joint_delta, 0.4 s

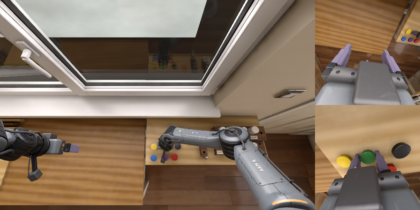R joints 45 10 -111 69 -46 -31 144, 293 -47 13, 0 0 -100, 0 -100 0, 47. L joints 19 95 -34 141 -77 -9 138, 254 388 386, 0 0 -100, 0 -100 0, 94. Torso joints 700. Base. Head 0 69. Camera 216 0 987, 36 0 -93, 0 -100 0

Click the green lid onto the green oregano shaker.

R512518515546470482521482 L500498501499498499501500 B500500500
